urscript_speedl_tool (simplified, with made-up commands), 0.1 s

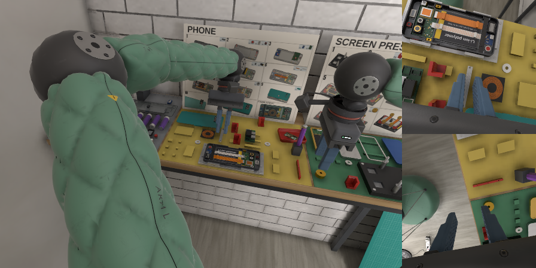R 304 385 410, 0 100 0, 22 0 98, 40. L 80 454 607, -11 87 -49, -98 0 21, 14. Camera 488, 2 62 79, 100 -3 0

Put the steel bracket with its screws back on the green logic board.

right: speedl(in_tool([0.000, 0.000, 0.000, 0.00, 0.00, 0.00]), a=5)
right: rq_move(162)
left: speedl(in_tool([-0.013, 0.000, 0.030, 0.00, 0.00, 0.00]), a=5)
left: rq_move(223)
